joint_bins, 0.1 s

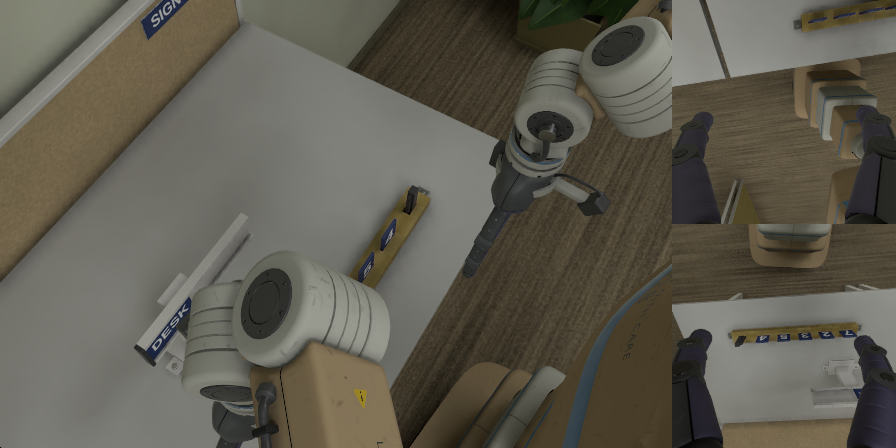R joints 139 -3 -98 99 -69 46 106, 283 -26 426, 0 0 -100, 0 100 0, 126, tips 0 -74 146, 0 74 147. L joints -24 146 47 103 -82 49 -127, 343 327 466, 0 0 -100, 0 -100 0, 126, tips 0 75 146, 0 -74 147. Torso joints 560. Base. Camera 200 390 1127, 31 -37 -88, -78 -62 -1

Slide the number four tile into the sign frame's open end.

128 128 128 128 128 128 128 255 128 128 128 128 128 128 128 128 128 128 128 128 128 255 128 128 128 128 128 128 128 138 132 141
